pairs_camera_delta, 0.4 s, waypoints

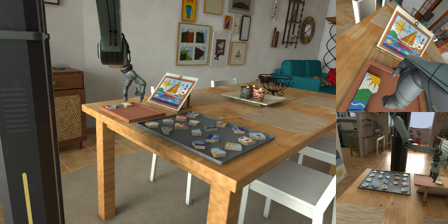R -190 -71 1352, -18 96 21, 86 6 50, 43, tips 19 14 149, 19 99 150, 8 52 88, -13 49 78. Base. Camera 371, 5 -96 -27

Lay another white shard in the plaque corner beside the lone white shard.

position x=+109 y=+29 z=-114 rotation rx=-0.2 ry=+10.7 rz=+1.1 grip=-1 thumb thumb_x=+0 thumb_y=+0 thumb_z=+0 index index_x=+0 index_y=+1 index_z=+0 middle middle_x=+1 middle_y=+0 middle_z=+1 ring ring_x=+0 ring_y=+0 ring_z=+1 | base forward=+0 left=+0 turn_left=+0.0
